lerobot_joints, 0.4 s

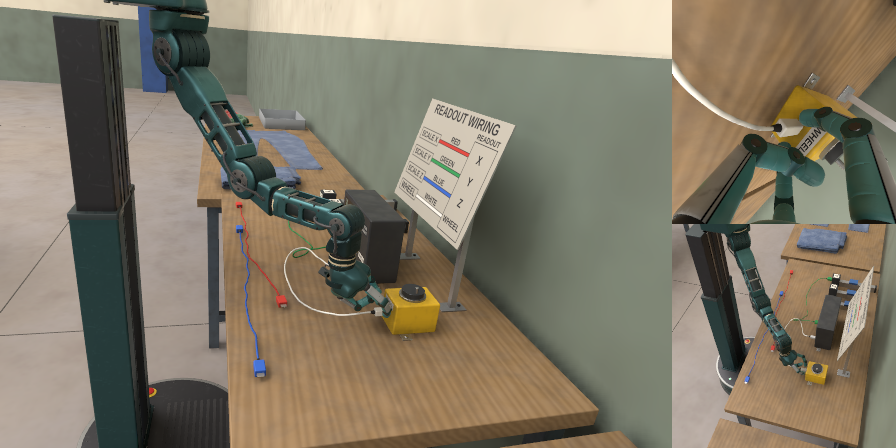R joints 45 36 53 1 -89 -46, 522 -348 46, 65 1 -76, 76 0 65, 41, tips 0 29 106, 25 14 152, -25 14 152. Torso joints 785. Base. Camera 173 -1224 620, 24 90 -37, 97 -22 9
{"j1.pos": 45.5, "j2.pos": 36.3, "j3.pos": 53.0, "j4.pos": 0.8, "j5.pos": -89.1, "j6.pos": -46.2, "grip.pos": 28, "thumb_x.pos": 0.0, "thumb_y.pos": 29.4, "thumb_z.pos": 106.0, "index_x.pos": 24.5, "index_y.pos": 14.1, "index_z.pos": 152.0, "middle_x.pos": -24.6, "middle_y.pos": 14.2, "middle_z.pos": 152.1, "t1.pos": 784.7, "forward.pos": 0.0, "left.pos": 0.0, "turn_left.pos": 0.0}

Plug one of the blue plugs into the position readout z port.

{"j1.pos": 45.3, "j2.pos": 36.3, "j3.pos": 53.2, "j4.pos": 0.8, "j5.pos": -89.3, "j6.pos": -46.0, "grip.pos": 27, "thumb_x.pos": 0.0, "thumb_y.pos": 29.3, "thumb_z.pos": 106.0, "index_x.pos": 24.7, "index_y.pos": 14.1, "index_z.pos": 152.3, "middle_x.pos": -24.8, "middle_y.pos": 14.2, "middle_z.pos": 152.5, "t1.pos": 784.7, "forward.pos": 0.0, "left.pos": 0.0, "turn_left.pos": 0.0}
